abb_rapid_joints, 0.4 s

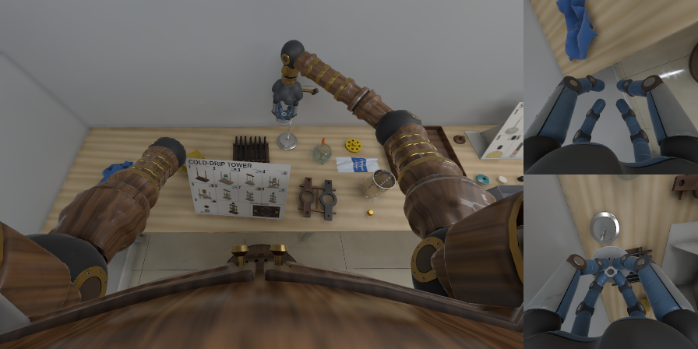R joints 28 62 -77 78 60 -96 -78, 770 -119 238, -1 0 -100, -56 83 1, 16, tips 0 -18 178, 18 0 178, 0 18 178, -18 0 178. L joints 1 55 124 140 -14 -107 -35, 205 610 212, 37 31 -87, 33 -93 -19, 38, tips 0 29 179, 29 0 179, 0 -29 179, -29 0 179. Torso joints 526. Base. Camera 100 0 950, 45 -1 -89, -2 -100 0
T_ROB_R: MoveAbsJ [27.7,61.9,-76.6,78.2,59.9,-96.0,-78.3], vmax, fine, tool0;
T_ROB_R: g_MoveTo 16.2;
T_ROB_R: Set_thumb [0.0,-17.8,177.9];
T_ROB_R: Set_index [17.8,-0.4,177.9];
T_ROB_R: Set_middle [-0.1,18.0,177.8];
T_ROB_R: Set_ring [-18.1,-0.2,177.8];
T_ROB_L: MoveAbsJ [0.8,54.8,123.8,140.2,-14.5,-106.6,-35.0], vmax, fine, tool0;
T_ROB_L: g_MoveTo 37.9;
T_ROB_L: Set_thumb [0.0,28.9,179.0];
T_ROB_L: Set_index [28.8,0.0,178.8];
T_ROB_L: Set_middle [-0.1,-28.6,178.8];
T_ROB_L: Set_ring [-28.8,0.0,178.8];
Set_torso [526.1];
Set_base [0.0,0.0,0.0];

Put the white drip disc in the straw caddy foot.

T_ROB_R: MoveAbsJ [24.1,62.2,-76.6,72.2,59.5,-92.9,-82.8], vmax, fine, tool0;
T_ROB_R: g_MoveTo 1.4;
T_ROB_R: Set_thumb [0.0,-3.8,169.9];
T_ROB_R: Set_index [-1.2,-1.3,166.8];
T_ROB_R: Set_middle [-0.2,-1.9,166.2];
T_ROB_R: Set_ring [-0.1,-0.2,167.8];
T_ROB_L: MoveAbsJ [0.9,54.7,123.8,140.3,-14.4,-106.7,-35.0], vmax, fine, tool0;
T_ROB_L: Set_thumb [0.0,28.6,179.3];
T_ROB_L: Set_index [28.8,0.0,179.2];
T_ROB_L: Set_middle [-0.1,-28.6,179.2];
T_ROB_L: Set_ring [-28.7,0.0,179.3];
Set_base [-0.1,0.0,0.0];
